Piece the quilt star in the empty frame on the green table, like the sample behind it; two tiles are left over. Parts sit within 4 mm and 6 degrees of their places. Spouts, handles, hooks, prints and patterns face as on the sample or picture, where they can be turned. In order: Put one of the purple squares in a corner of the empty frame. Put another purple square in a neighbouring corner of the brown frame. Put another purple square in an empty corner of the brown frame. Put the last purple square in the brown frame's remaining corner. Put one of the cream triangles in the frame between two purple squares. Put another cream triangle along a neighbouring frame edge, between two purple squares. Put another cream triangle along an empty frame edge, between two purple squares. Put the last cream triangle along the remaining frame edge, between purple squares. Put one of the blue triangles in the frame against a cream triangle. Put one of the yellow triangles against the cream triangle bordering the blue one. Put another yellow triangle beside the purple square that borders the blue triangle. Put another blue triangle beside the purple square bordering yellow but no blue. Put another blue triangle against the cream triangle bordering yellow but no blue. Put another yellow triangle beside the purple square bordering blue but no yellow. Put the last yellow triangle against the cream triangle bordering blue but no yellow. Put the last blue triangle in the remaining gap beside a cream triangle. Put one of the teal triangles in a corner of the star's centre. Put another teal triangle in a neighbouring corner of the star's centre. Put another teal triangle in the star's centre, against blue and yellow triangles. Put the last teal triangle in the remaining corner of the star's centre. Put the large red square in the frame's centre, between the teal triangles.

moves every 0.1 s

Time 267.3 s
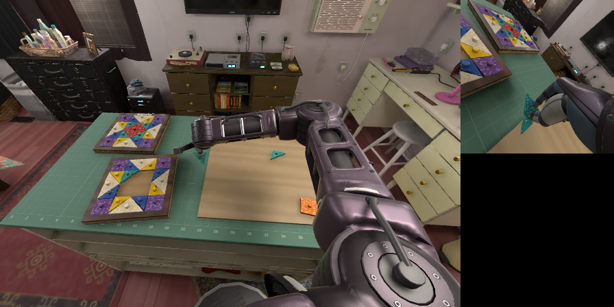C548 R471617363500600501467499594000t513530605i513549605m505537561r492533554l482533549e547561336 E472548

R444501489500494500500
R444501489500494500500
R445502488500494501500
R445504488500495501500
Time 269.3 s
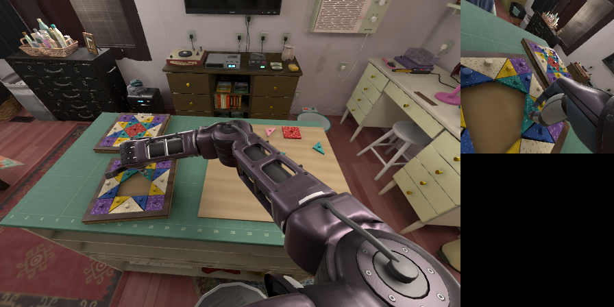C548 R425627352500600501449499586000t513530605i513549605m505537561r492533554l482533549e504569329 E472548

R504507506
R507505509
R505505506
R501506502
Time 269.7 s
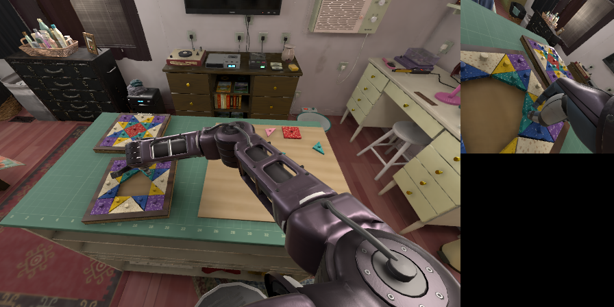C548 R426629354500600501449499586001t513529605i513549605m505537561r492533554l482533549e505570330 E472548

Ri500499500
hold
hold
R500503502t500501500i500499500
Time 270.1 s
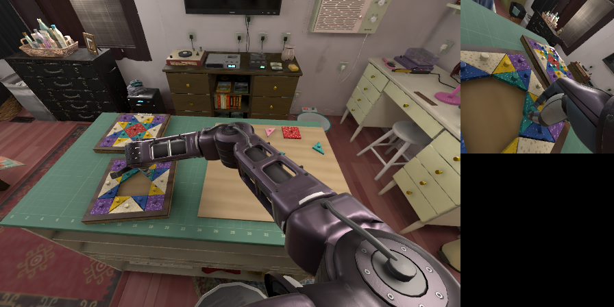C548 R426629354500600501449499586001t513529605i513549605m505537561r492533554l482533549e505570329 E472548

Rt500501500i500501500
Rt500498500i500503500
R500502501t500496500i500505500
Rt500490499i500511500m500500501
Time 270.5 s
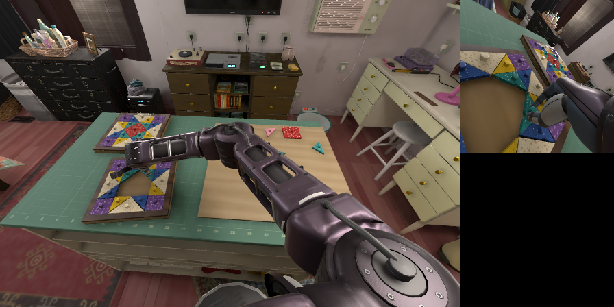C548 R426629354500600501449499586005t513527605i514552605m505537561r492533554l482533549e505570329 E472548

R501499502t499489499i499508500r500500501l500500501
R502492502t499489499m500500501
R506483503t499496500m500500501e506486506
R520480505t500501500
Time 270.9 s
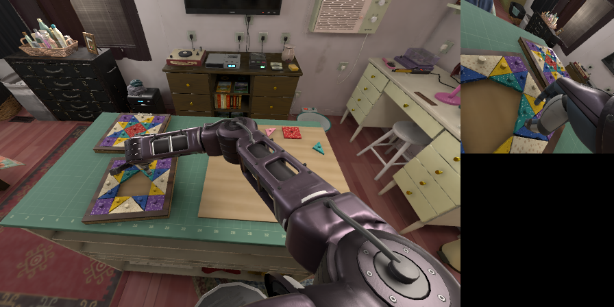C548 R428625355500600501449499586019t512516604i513559605m505537562r492533555l482533550e507568330 E472548

R535480509i500501501
R548485512499501500500
R555491513499502500500
R557497513499503499500e551491508
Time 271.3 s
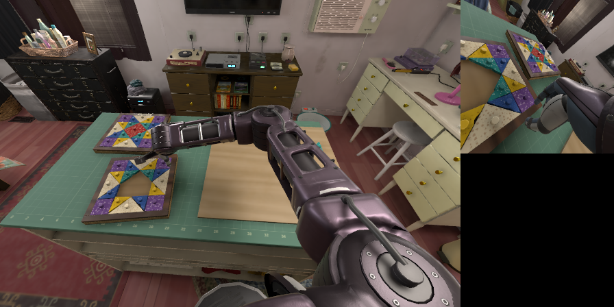C548 R448619359500600501451499587017t513518604i513560606m505536562r492533555l482533550e525564336 E472548

R557500513499503499500e551491504
R557501513500504500500e552495499
R558502514500506500500e550495496
R558502514499507500500
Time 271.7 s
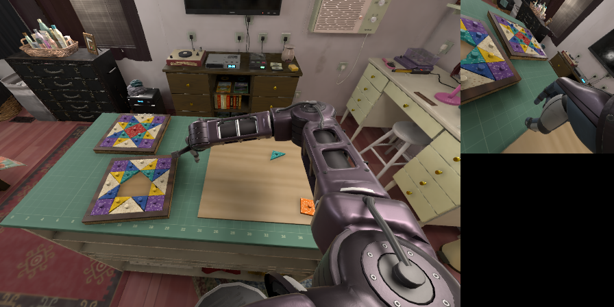C548 R472619364500600501457499590017t513518604i513560606m505536562r492533555l482533550e546561336 E472548

R557502513499508499500
R557501513499510499500
R557501514500512500500
R556501514500514500500
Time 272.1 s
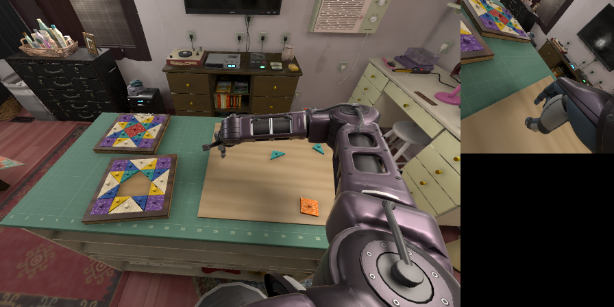C548 R493618368500600500469500595017t513518604i513560606m505536562r492533555l482533550e565560331 E472548

R557502514500516500500e535492483
R557502514499517499500
R557501513499518499500
R556502513500519500500
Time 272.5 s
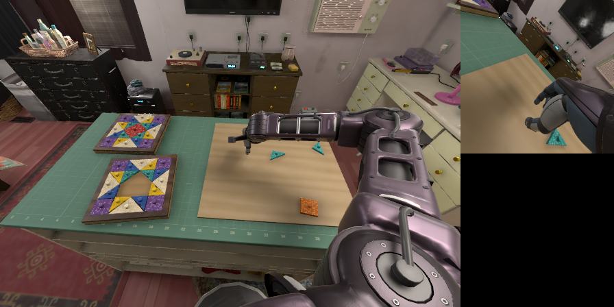C548 R519619374500600500496500600017t513518604i513560606m505536562r492533555l482533550e579558324 E472548

R556503513500520500500
R554506513500520500500
R550509512500519500500
R542514511500516499500
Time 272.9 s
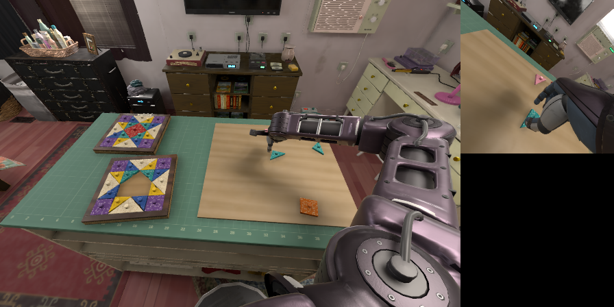C548 R541621379499600500524500597017t513518604i513560606m505536562r492533555l482533550e587557318 E472548

R533517509500513499500
R520516506500508500500
R509513503
R503508502
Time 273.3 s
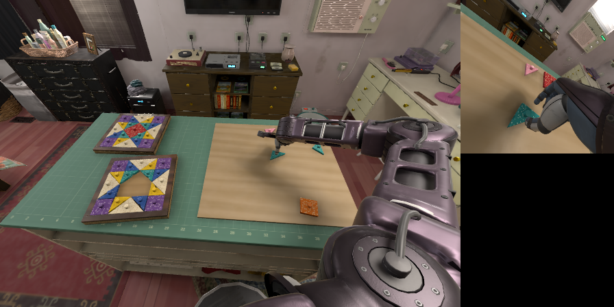C548 R548626380500600500533500594017t513518604i513560606m505536562r492533555l482533550e588558316 E472548

R501505501
R500503501
hold
hold
hold
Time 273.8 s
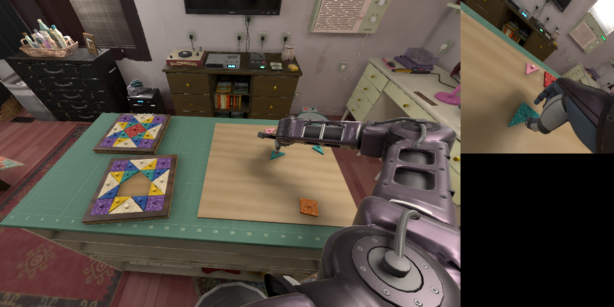C548 R548627380500600500533500594017t513518604i513560606m505536562r492533555l482533550e588559316 E472548

R500508501t500504501i500493500
R500513501499500499500
R500513501t500504500i500493499
R500509501500500500500t500505500i500492500
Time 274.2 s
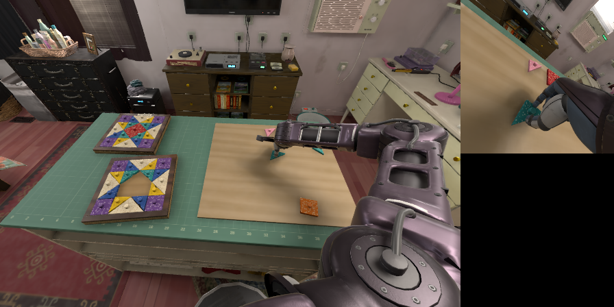C548 R548631380501600499533500594010t513522605i513554606m505536562r492533555l482533550e587560317 E472548

Rt500505500
Rt500504500i501494500
Rt500505500i501497499
Rt500502500i501495499
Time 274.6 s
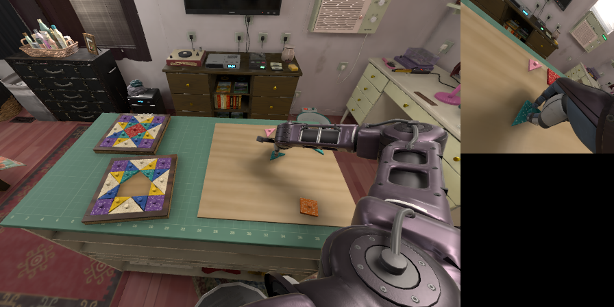C548 R548631380500600500533500594003t513526605i514548606m505537562r492533555l482533550e587560317 E472548

Rt500502499m500500499
Rr500501499l500500499
R500501501
R500499501m500500499
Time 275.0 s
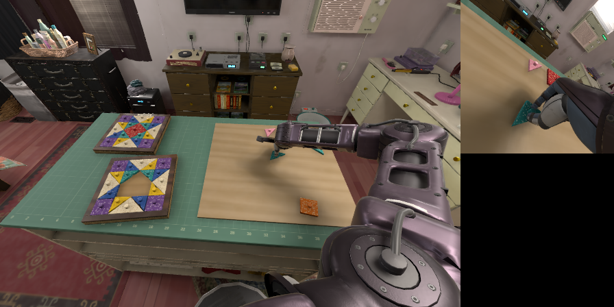C548 R548631380500600500533500594002t513526604i514546606m505537561r492534554l482533549e587560317 E472548

R500492501
R499485502500499500500
R490477503500495500500
R479473505500490500500
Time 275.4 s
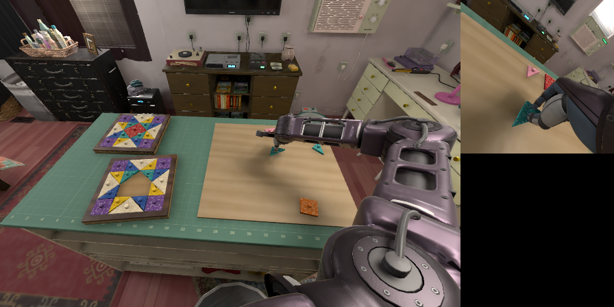C548 R545623380500600500529500596002t513526604i514546606m505537561r492534554l482533549e588558317 E472548

R466477506499485500500e493491508
R456486507499482500500
R451493507500481500500
R450498506500481500500
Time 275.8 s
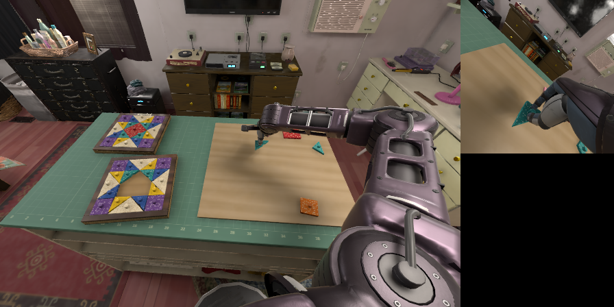C548 R527617382501600500503500600002t513526604i514546606m505537560r492534554l482533549e582556322 E472548

R450499505500480500500
R450500503500480501500
R450501501500481501500
R450502498500481500500
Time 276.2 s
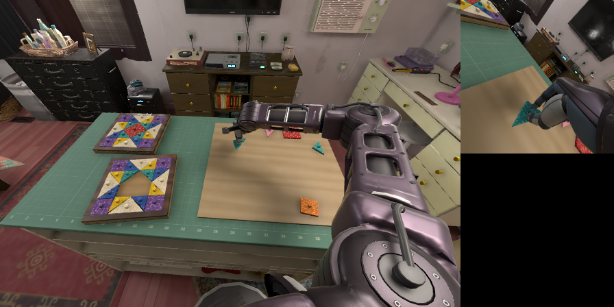C548 R506617383501600500475501597002t513526604i514546606m505537560r492534554l482533549e571558328 E472548

R450502496500481500500e473499513
R451501494500481501500
R451501491500480501500
R452502489500480500500
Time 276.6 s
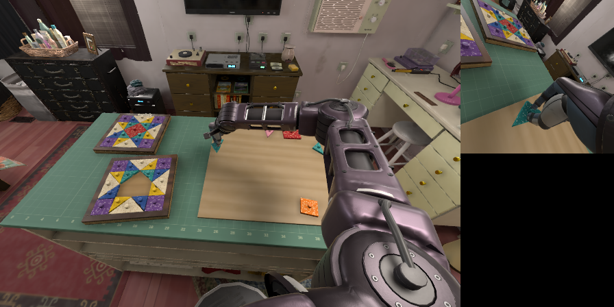C548 R485617379501600500449500586002t513526604i514546606m505537560r492534554l482533549e560559334 E472548

R452502487500480500500
R452501485500481500500e471499507
R453501482500481501500e471499506
R454501480500481501500e470499505
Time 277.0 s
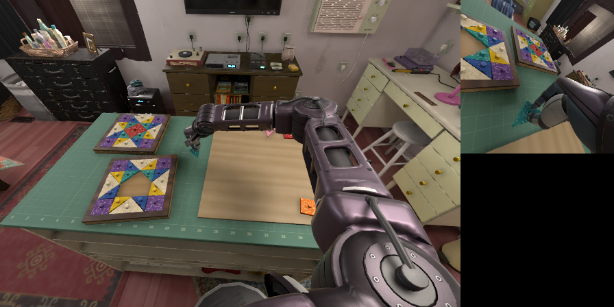C548 R468617373501600500430500571002t513526604i514546606m505537560r492534554l482533549e547559337 E472548

R455501479499481500500
R456501478499480500500
R457501476500480500500
R457501475500481501500
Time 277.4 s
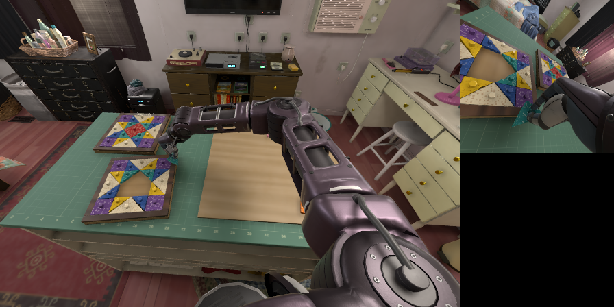C548 R447617361501600500411501545002t513526604i514546606m505537560r492534554l482533549e534560337 E472548

R458501474500481501500
R458501473500481500500e463499496
R458502473500481500500
R459502473500481500500
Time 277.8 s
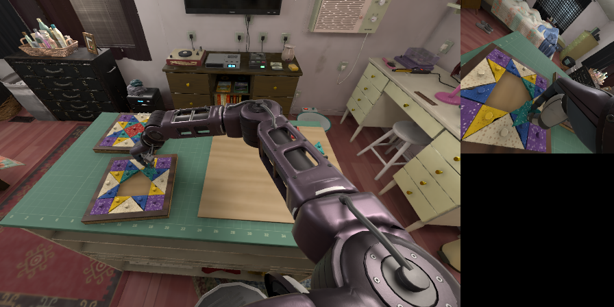C548 R429617349501600501402501519002t513526604i514546606m505537560r492534554l482533549e519560336 E472548

R460505472500480500500
R462507473500481501500
R466510476500484501500
R473512481500488500500
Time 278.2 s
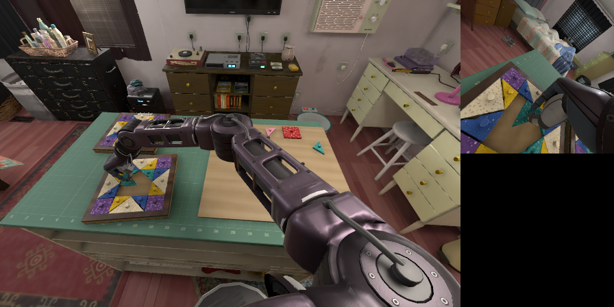C548 R414620338500600501400501494002t513526604i514546606m505537560r492534554l482533549e503565330 E472548

R483511488500493500500
R492509496
R498507500
R500505501
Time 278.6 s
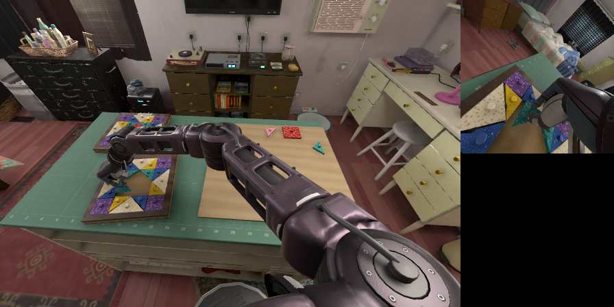C548 R411623335501600501400501490002t513526604i514546606m505537560r492534554l482533549e497568326 E472548

hold
R500501502
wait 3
R499504501
R498507501
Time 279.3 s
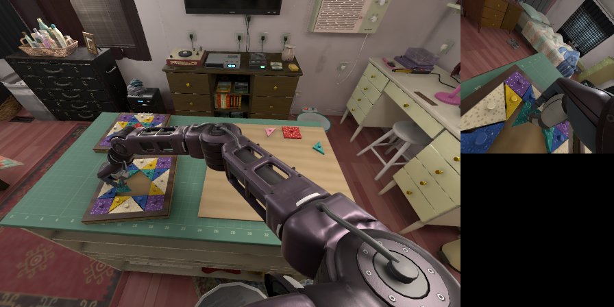C548 R411623335500600501400501490002t513526604i514546606m505537560r492534554l482533549e497568326 E472548

R498509501
R498508502
R499509501
R498509499
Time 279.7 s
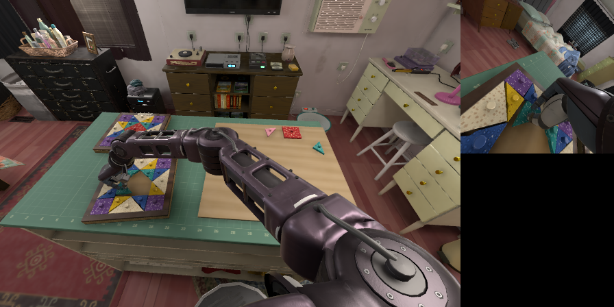C548 R410626335500600501400501490002t513526604i514546606m505537560r492534554l482533549e496570324 E472548

R495507496e493500493
R493505493e491498493
R496505496
R500506500
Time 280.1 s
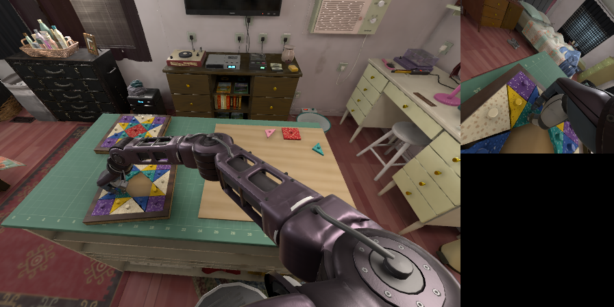C548 R408630333501600501400501490002t512526604i514545606m505537560r492534554l482533549e494572322 E472548

hold
R500504502
Ri500498499
hold
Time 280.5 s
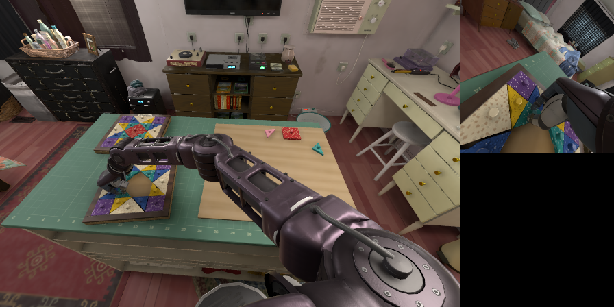C548 R408630333500600501400500490003t512525604i514545606m505537560r492534554l482533549e493572322 E472548

hold
R501503502t500502500i500499500
R501502502t500501500i500500501
Rt500498500i500502500
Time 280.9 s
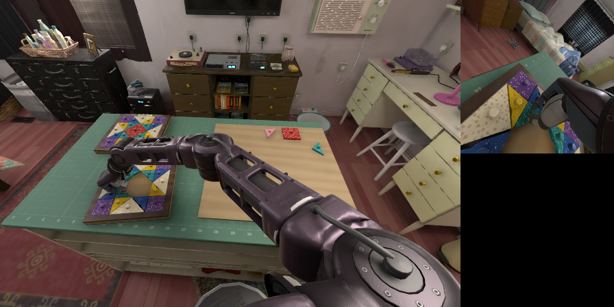C548 R408630333500600501400500490003t511525605i514545606m505537560r492534554l482533549e493572322 E472548

R500502502t500496500i500504500
R500501502t501489499i499515499
R501499502t501489500i499517499m500500501r500500501l500500501
R502491503500501500500t501496500i499517499
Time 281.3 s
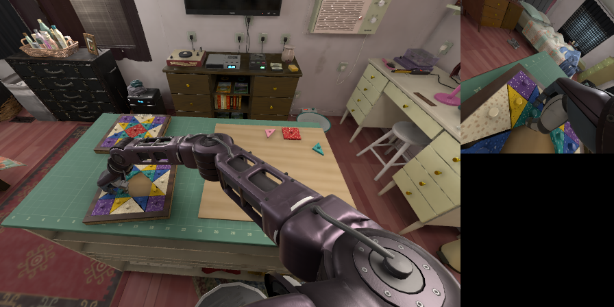C548 R408630333501600501400501490014t512518604i513553605m505537561r492534554l482533549e494572322 E472548

R506484505500503500500t500503500i499505500m500500502
R518480513499508500500i499498501m500500501
R532481521499513500500t500503500i500496501r500499501
R543486528500516500500
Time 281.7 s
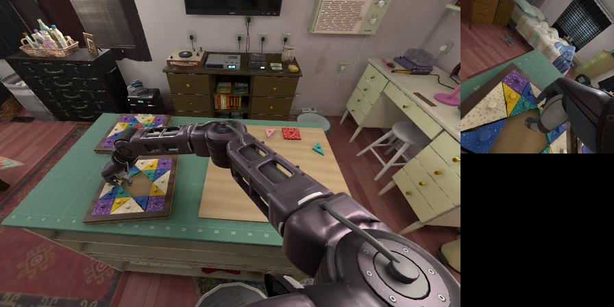C548 R415623338501600501400501501018t512519604i512561606m505536562r492534555l482533550e503567329 E472548

R548491530500518500500e546483521
R549496531499519500500
R549499531499519500500
R550501531499519500500
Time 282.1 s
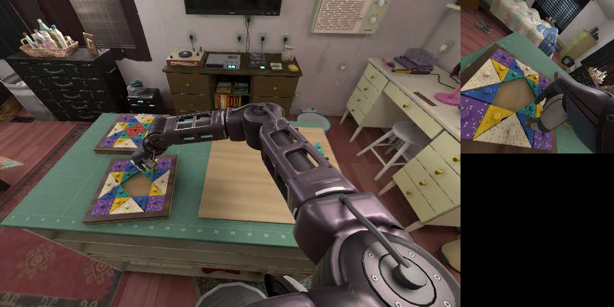C548 R435619350500600500404500527017t512519604i513560606m505536562r492533556l482533550e523562336 E472548

R551501531500519500500
R551502530500519500500
R551502529500519500500e541496499
R551501528499518499500e539494497
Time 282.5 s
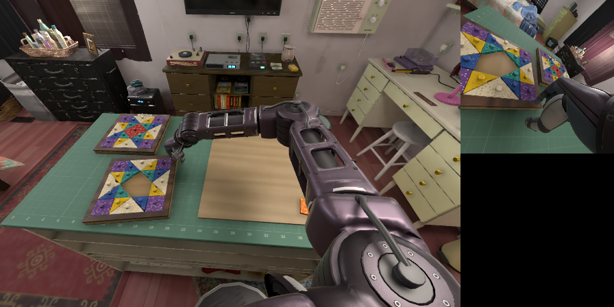C548 R456620362500600500415500553017t512519604i513560606m505536562r492533556l482533550e541562337 E472548

R552501528499518499500e538495495
R553502527500519500500e538497493
R554502525500519500500
R554501524500519500500
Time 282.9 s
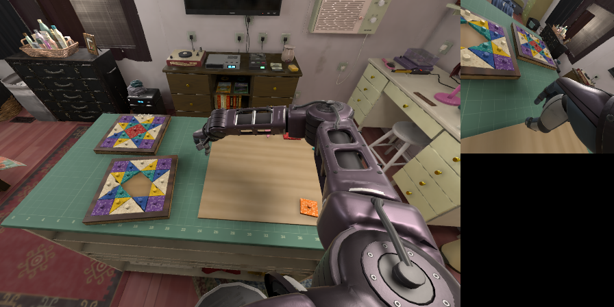C548 R475620371500600500430500571017t512519604i513560606m505536562r492533556l482533550e556560334 E472548

R554501523500519500500
R554501521500519499500
R556502520499519499500
R556501519500519500500e530494485
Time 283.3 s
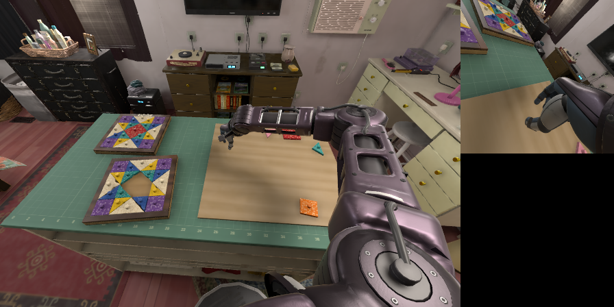C548 R501620381500600500455500589017t512519604i513560606m505536562r492533556l482533550e569560329 E472548

R556501517500519500500e528492485
R556501515500518500500
R557502513500519500500
R558502511500519500500
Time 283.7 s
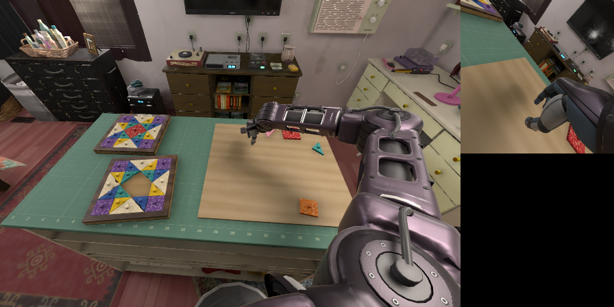C548 R521619386499600500477500597017t512519604i513560606m505536562r492533556l482533550e580558323 E472548

R559502510500519499500
R558502509500519499500
R558502507500519500500
R558501505500519500500
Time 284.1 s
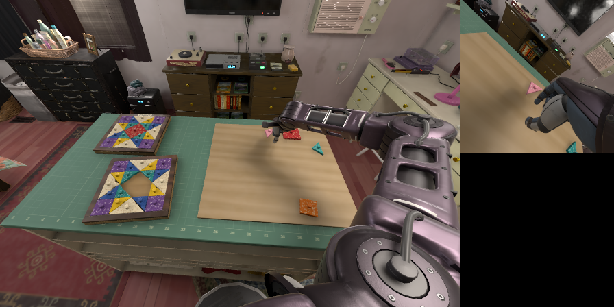C548 R548620390500600500508500600017t512519604i513560606m505536562r492533556l482533550e588557317 E472548

R559501504500519500500
R558502503500519500500
R558503502500519500500
R558506500499518500500
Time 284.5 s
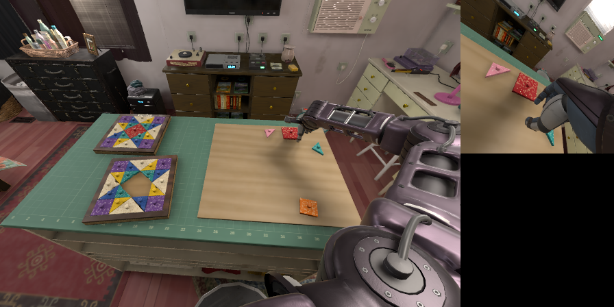C548 R573620391499600500535500594017t512519604i513560606m505536562r492533556l482533550e593555311 E472548

R556509500499518500500
R546514500500515499500
R535517501500512499500
R520516501
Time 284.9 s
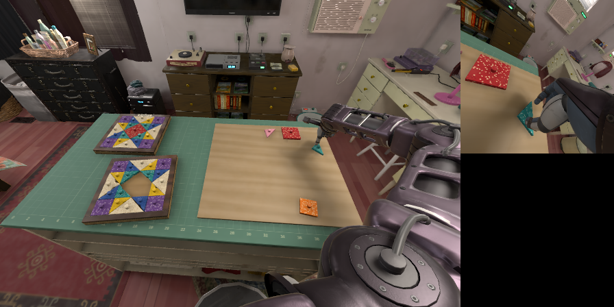C548 R592624390499600500555500584017t512519604i513560606m505536562r492533556l482533550e594556310 E472548

R509513501500503500500
R503509501
R501505502
R500503502
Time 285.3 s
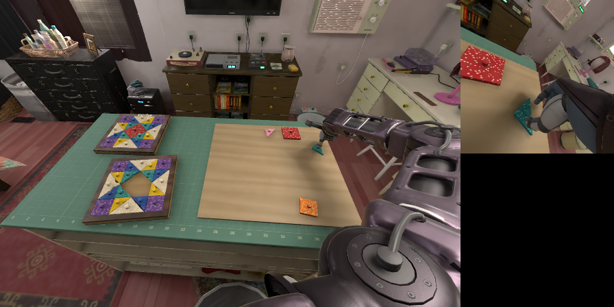C548 R595628390499600500557500582017t512519604i513560606m505536562r492533556l482533550e593557310 E472548

hold
hold
hold
R501507502t500504500i500494500
R501513502500500499500
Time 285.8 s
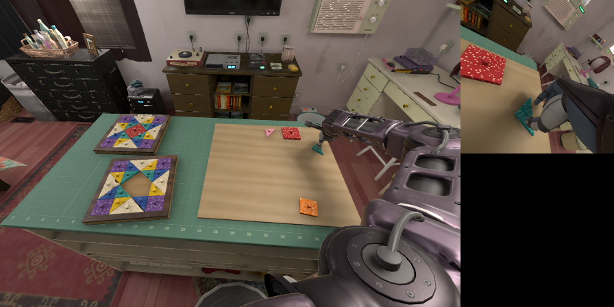C548 R595629390500600500557500582013t512521604i513557606m505536562r492533556l482533550e593558311 E472548

R501514501t500504500i500494500e498499503
R500510501t500504500i500494500
Rt500504500i500494500
Rt500504500i501493500
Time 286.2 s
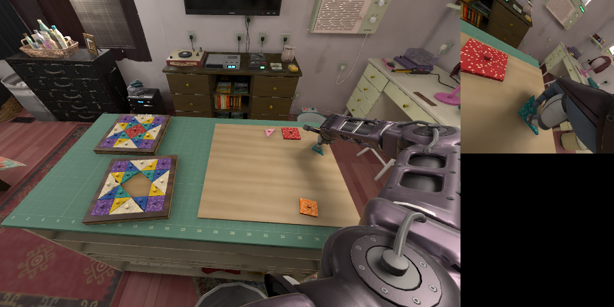C548 R595632390500600500557499582005t513525604i513550606m505536562r492533556l482533550e592558312 E472548

Rt500504500i501493500
Rt500504500i501493499
Rt500502499i500495498
Rm500500499r500500499l501500499
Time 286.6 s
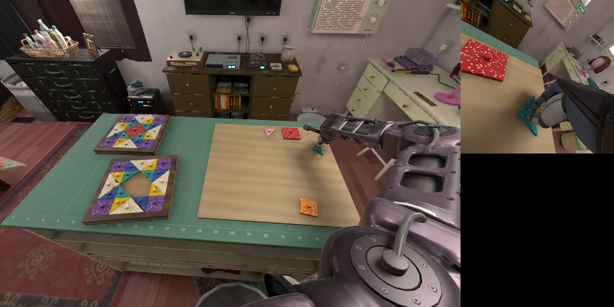C548 R595632390500600500557499582002t512527605i513546606m505536562r492533556l482533550e592558312 E472548

R501501501r500501498
R500498501i500498499
R500492502
R499485502500499500500
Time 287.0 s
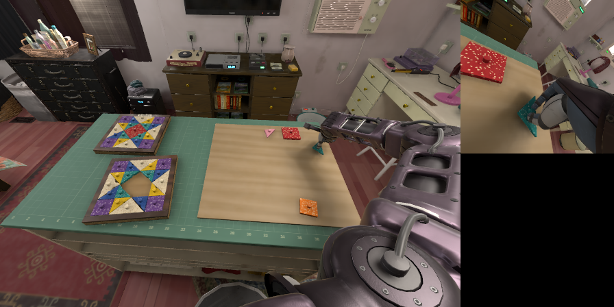C548 R595630390501600500557499582002t512527604i514546605m505536561r492534554l483533549e592557312 E472548

R490477500500494500500
R479473498499489500500
R466478497499484500500
R457486496500481500500
